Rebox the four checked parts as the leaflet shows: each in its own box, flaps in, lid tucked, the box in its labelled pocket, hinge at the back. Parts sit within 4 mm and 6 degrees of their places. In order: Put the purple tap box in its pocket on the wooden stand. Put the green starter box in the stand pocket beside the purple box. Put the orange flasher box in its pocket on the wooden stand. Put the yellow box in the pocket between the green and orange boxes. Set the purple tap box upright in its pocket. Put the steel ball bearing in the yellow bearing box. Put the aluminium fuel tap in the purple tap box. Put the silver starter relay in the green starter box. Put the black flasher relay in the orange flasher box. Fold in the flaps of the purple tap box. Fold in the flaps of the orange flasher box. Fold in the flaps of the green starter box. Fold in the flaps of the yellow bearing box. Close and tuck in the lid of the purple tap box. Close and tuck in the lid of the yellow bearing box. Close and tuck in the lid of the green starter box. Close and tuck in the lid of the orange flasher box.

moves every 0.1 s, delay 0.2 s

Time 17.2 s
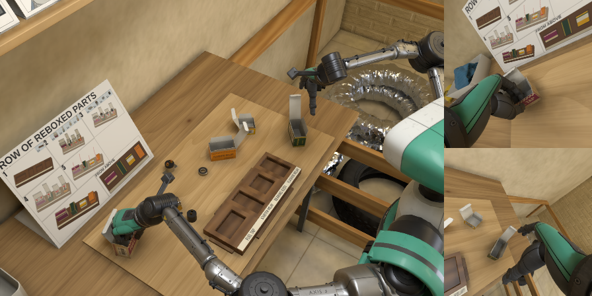C547 R569725518499600501490499600096t515488623i523606624m506606625r490540566l479538560e651688523 L443766425500600501597500474003t515463625i524445626m506444626r490460566l479461559e523716352

L500500500t500496498i499503498m500501498r500500499
Lt501491496i498504497m499503497r500500497l500499498
L500499500t501487495i498505497m499505497l501500497
L500493500t501489496r500500497l501500497
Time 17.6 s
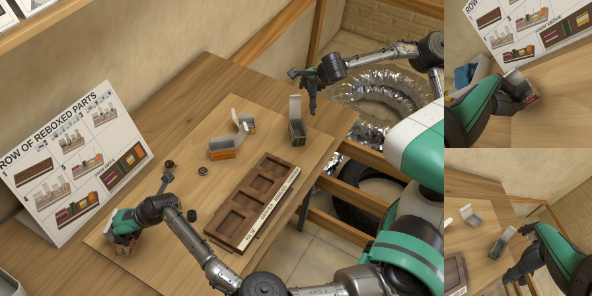C547 R569725518499600501490499600096t515488623i523606624m506606625r490540566l479538560e651688523 L443766425500600501597500474000t515461625i524448626m507447625r490460566l479461559e523716352

L500486500r500500497l501500497
L500478500r500500497
L501475500r500500497l500500498
L501478500r500500497l500500498
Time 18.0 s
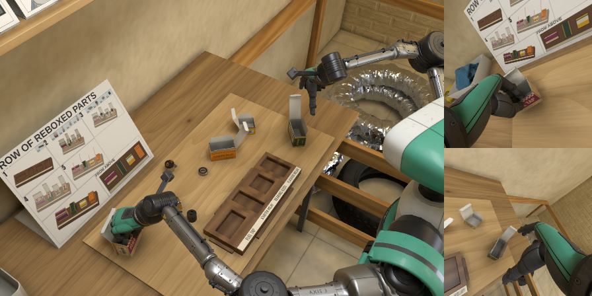C547 R569725518499600501490499600096t515488623i523606624m506606625r490540566l479538560e651688523 L443763425500600501597500474000t515460624i523447625m506447625r490460562l479461555e523714353

L500485500
L500493499r500499498l500499498
L500497500
hold
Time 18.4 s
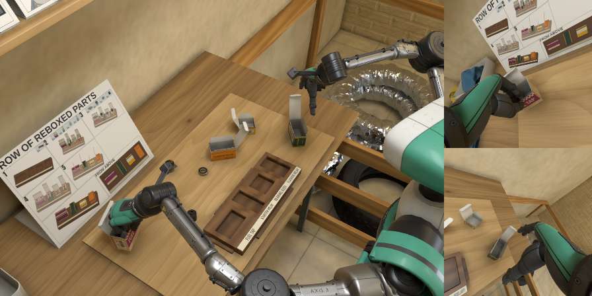C547 R569725518499600501490499600096t515488623i523606624m506606625r490540566l479538560e651688523 L443755425500600501597501474000t515460624i523447625m506447625r490460559l479461553e523712353

Lr499499499l500499499
hold
L507500501e501497496
L518500502r500499499l500499500e502496490
L533500505500501500500e505496481
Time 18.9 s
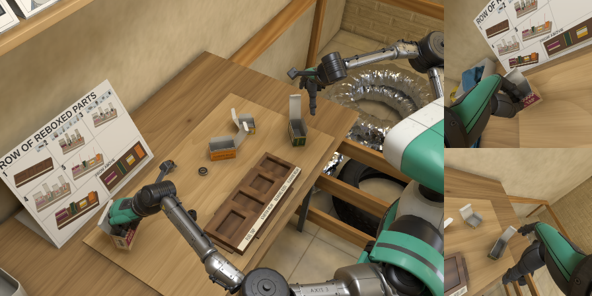C547 R569725518499600501490499600096t515488623i523606624m506606625r490540566l479538560e651688523 L444755425500600501597500474000t515460624i523447625m506447625r490459557l478459551e523712353

L548500508500503500500
L558500509500506499500
L562499510500507499500
L564499510500508499500
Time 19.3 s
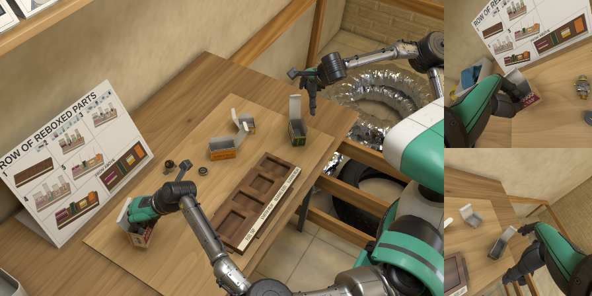C547 R569725518499600501490499600096t515488623i523606624m506606625r490540566l479538560e651688523 L461756428500600501596501471000t515460624i523447625m506447625r490458556l478458551e525711344

L564500511500509499500e506497486
L564500511499510498500
L564501511499510498500
L563502511500510498500
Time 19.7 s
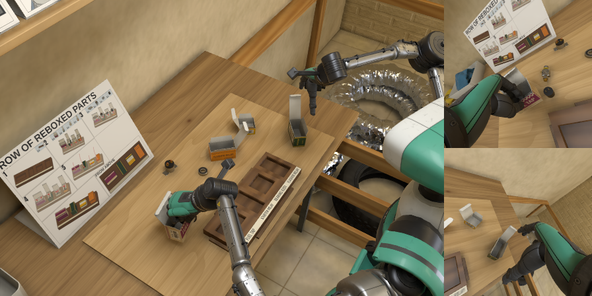C547 R569725518499600501490499600096t515488623i523606624m506606625r490540566l479538560e651688523 L486756432500600501592500460000t515460624i523447625m506447625r490458556l478458551e528711337

L560504510500510498500
L551505509499510498500
L537506506499509499500
L522506504500506499500
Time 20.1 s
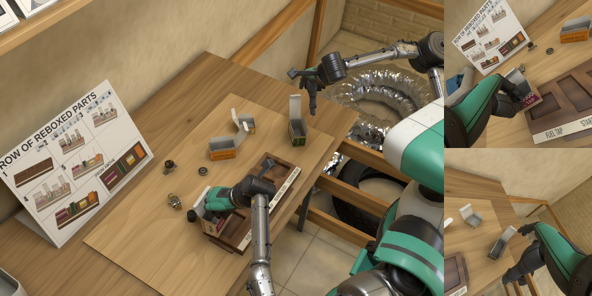C547 R569725518499600501490499600096t515488623i523606624m506606625r490540566l479538560e651688523 L509757435502600501585499448000t515460624i523447625m506447625r490458556l478458551e528711336

L510504502500503499500
hold
hold
hold
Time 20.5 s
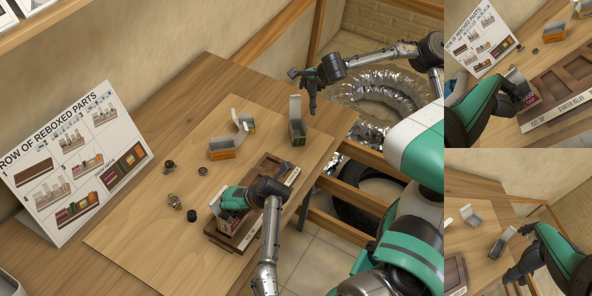C547 R569725518499600501490499600096t515488623i523606624m506606625r490540566l479538560e651688523 L515759436503600500582498443000t515460624i523447625m506447625r490458556l478458551e528712336

L500503499500500501500
L500506498500500502500
L500509498e501499497
L500509499
L500509500
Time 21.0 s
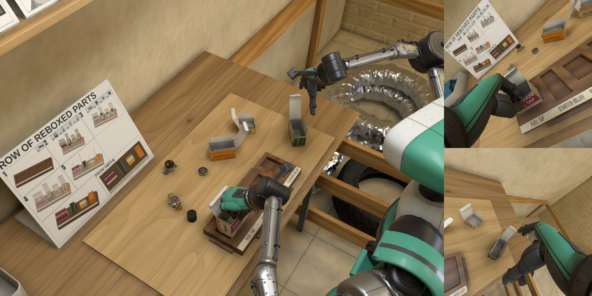C547 R569725518499600501490499600096t515488623i523606624m506606625r490540566l479538560e651688523 L515760436501600500582499443000t515460624i523447625m506447625r490458556l478458551e528712335

L501511500
L500510500
hold
hold
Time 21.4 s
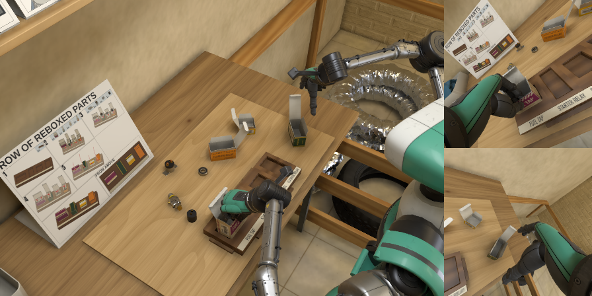C547 R570725518499600501490499600096t515488623i523606624m506606625r490540566l479538560e651688523 L515763436501600500582500443000t515459624i523447625m506447625r490458556l478458551e528712336

hold
hold
hold
L500501499
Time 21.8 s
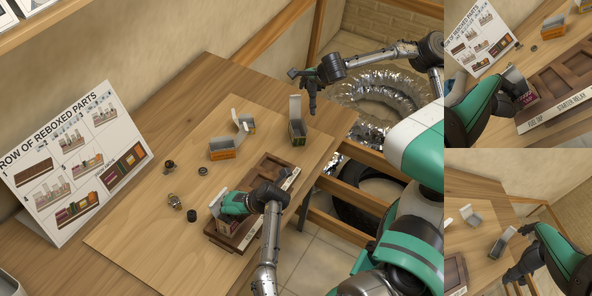C547 R570725518499600501490499600096t515488623i523606624m506606625r490540566l479538560e651688523 L515764436501600500582499443000t515459624i523447625m506447625r490458556l478458551e528712336

hold
hold
hold
Lt501493498i499504499m500504498r500499499
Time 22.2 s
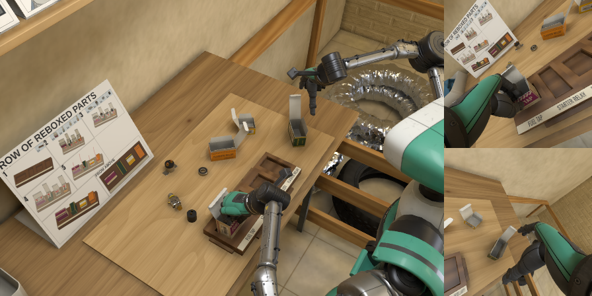C547 R569725518499600501490499600096t515488623i523606624m506606625r490540566l479538560e651688523 L515764436501600500582499443000t515459624i523448625m506447625r490458556l478458551e528713335

Lt500497499i500502499m500502499r500499500
Lt500500499i500500499m500499500r500501500
Lt500501500i500499500r500501500
Lt500501500i500498500m500498500
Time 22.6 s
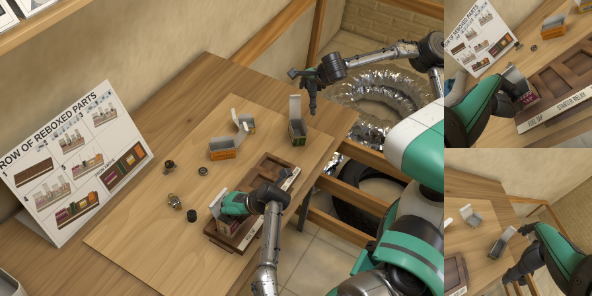C547 R569725518499600501490499600096t515488623i523606624m506606625r490540566l479538560e651688523 L515764436501600500582499443000t515461624i524447625m506447625r490458556l478458551e528712335

Lt500502500i500498500m500498500
Lt500505500i500494500m500494500r500500501l500500501
Lt500507500i500493500m500493500r500501502l501502503
Lt500505500r500501506l500501503
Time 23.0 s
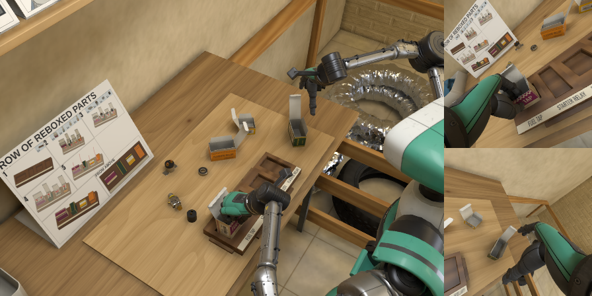C547 R569725518499600501490499600096t515488623i523606624m506606625r490540566l479538560e651688523 L515764436501600500582499443005t515463624i524443625m506443625r490458556l478458551e528713335

Lr500501504l501502505
R500501500t500502501i500495501m500498500 L500498500l500501503
R500511500t500507501i500489501m500492500 L500489500r500500502l500500503
R501524501t500511501i501486501m500488500 L499478500t500501501l500500502
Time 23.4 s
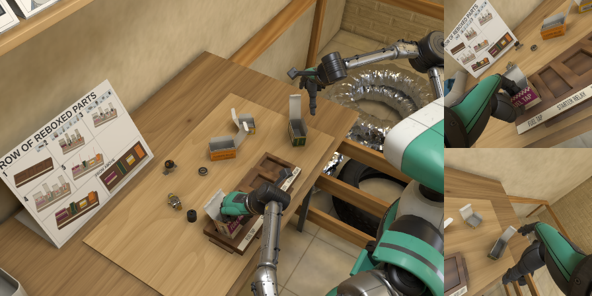C547 R569725518499600501490499600096t515488623i523604625m506606625r490540566l479538560e651688523 L515764436501600500582499443015t515468624i524438625m506438625r490460561l478461556e528712335

R501542502t500512501i501488500m500488500e500512505 L495466502500497500500r500500502l501501502
R501554503t500512500i500489500m500488500e502515507 L488459504500495500500r500500502l501500501
R501561502t500512500i500489500m500488500e499517507 L474456507500492500500r500500502l500500501
R501559501t500512500i500489500m500488500 L460459510500490500500r500500502l500500501
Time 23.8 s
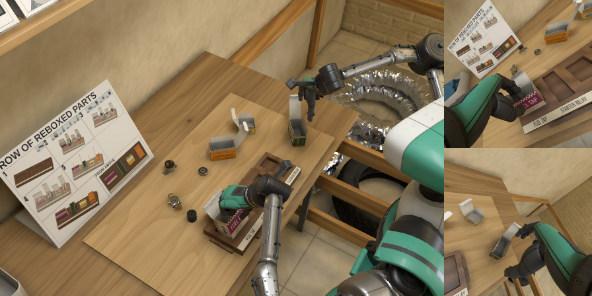C547 R569740519500600501490499600071t515502625i524587626m506591625r490540566l479538560e651692525 L513753436501600500584499446016t515469625i524438625m506438625r490460564l479461559e528709337

R501546501t500512500i500488500m500488500 L448465513500489500500
R501531501t500510500i500488500m500488500 L442472515500488500500e494486529
R500515500t500509500i500488500m501488500 L437479516500487500500e494487534
Rt500510500i500494500m501489500 L436484516500487501500e494491539
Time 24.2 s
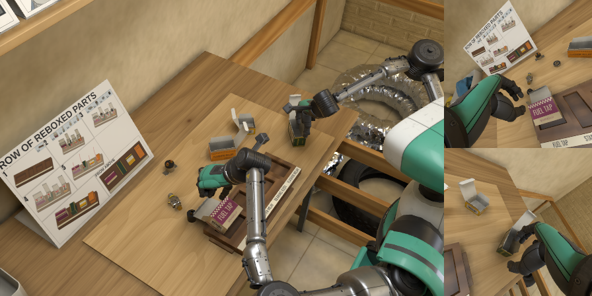C547 R570759519500600501490499600041t515517625i524572626m506575625r490540566l479538560e650699527 L494738441502600500591499459016t515469625i524438625m506438625r490460566l479461560e526704346

Rt500510500i500496500m500495500 L437491516501487501500e494495543
Rt500502499i500497499m500498499l500501499 L441497515501487501500e496498543
Rt501510497i499493498m499494498r500500498l500501498 L454503512501488501500
Rt500501500i500499500m500499500r500500499l500501500 L470509507500491501500
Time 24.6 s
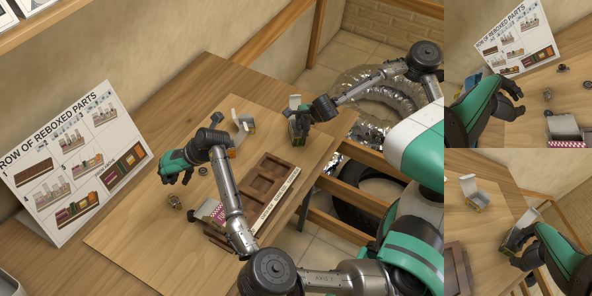C547 R570761519499600501490499600023t515527624i524564625m506566625r490540566l479539560e650699527 L469733448502600501597498476016t515469625i524438625m506438625r490460566l479461560e524701363

R501500500t500508498i499498499m500497499r500500499l500500499 L485509503500495502500
Rt501513496i499495498m500495498r500500497l501500497 L494504501500498502500
Rt499498501i500503501m500501501r500500501l501500501
hold
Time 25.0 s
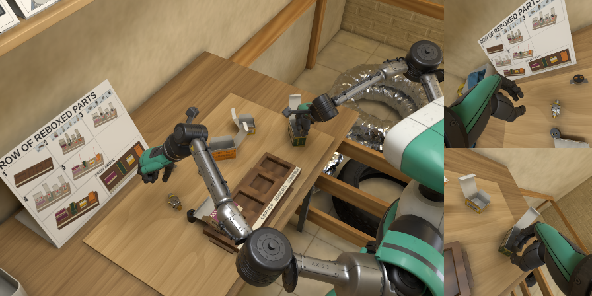C547 R570761519499600501490499600009t516536622i523559624m506561624r490540564l478539558e650699527 L461736450501600501599499484016t515469625i524438625m506438625r490460566l479461560e524702370

Rt499491503l500500502
R500504501499500500500 L500500499
R500513502499499500500m500501500
R500520503499499500500
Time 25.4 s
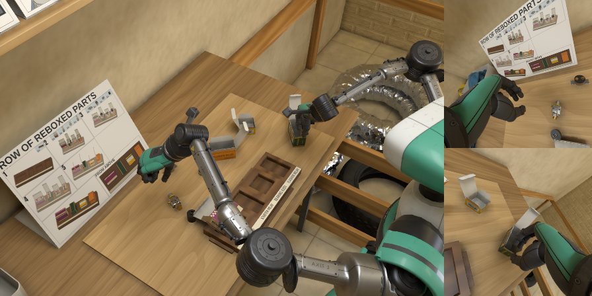C547 R570761520499600500490500600019t515530624i523564626m506564625r490540566l479539560e650699527 L461736450501600501599499484016t515469625i524438625m506438625r490460566l479461560e524702370

R500521502499499500500
R500516501
R500508500
hold
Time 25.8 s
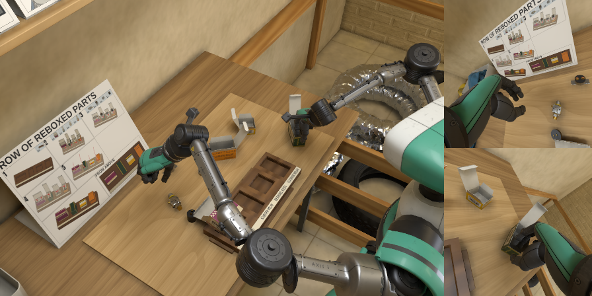C547 R570769520500600499489501599020t515529624i523564626m506564625r490540566l479539560e649703528 L461736450501600501599500484016t515469625i524438625m506438625r490460566l479461560e524702369

hold
Rt500505500i500494500m500495500
hold
Rt500505500i500494500m500495500
Rt500505500i500494500m500495500
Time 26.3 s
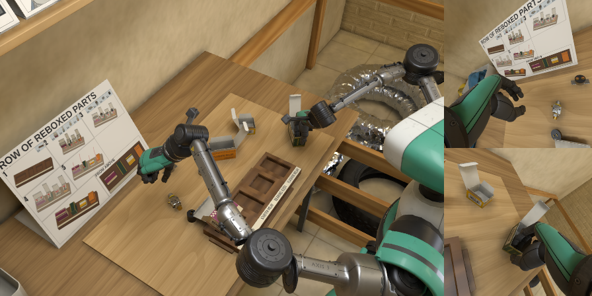C547 R569769520499600499489501599015t515532624i523561626m506562625r490540566l479539560e649703528 L461736450501600501599500484016t515469625i524438625m506438625r490460566l479461560e524702369

Rt500505500i500494500m500495500
Rt500505500i500493499m500495500
Rt500505500m500495500
Rt500501499i500498499m500499499
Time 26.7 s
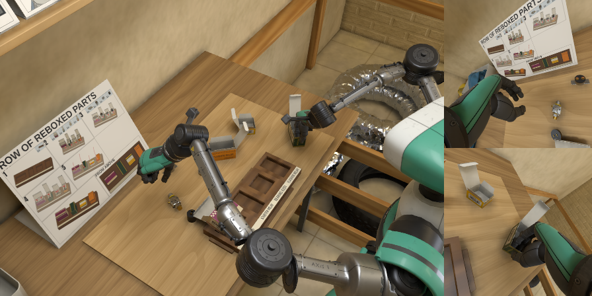C547 R569769520499600499489501599002t515538625i524554626m506556626r490540566l479539560e649703528 L461736450501600501599500484016t515469625i524438625m506438625r490460566l479461560e524702369

Rt501506498i499497499m500499499r500500499l500500499
Rt501510496i499495498m500497498r500500497l500500497
R500497500t501512496i498494498m500496498l501500497
R500491500r500500497
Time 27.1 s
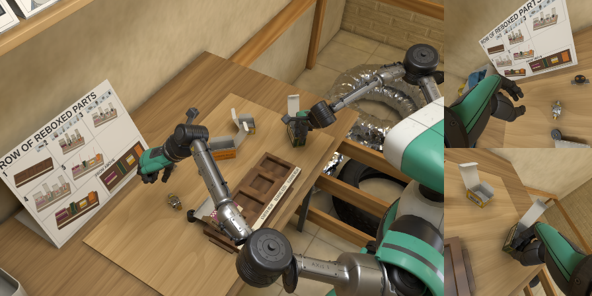C547 R569769520499600499489501599000t515539624i524552626m506554625r490540565l479539559e649703528 L461736450501600501599500484016t515469625i524438625m506438625r490460566l479461560e524702369

R500483500i498493498m499495498r500500497l501501498
R501476500l500500498e504489497
R501475500r500500497l500500498
R500480500l500500498
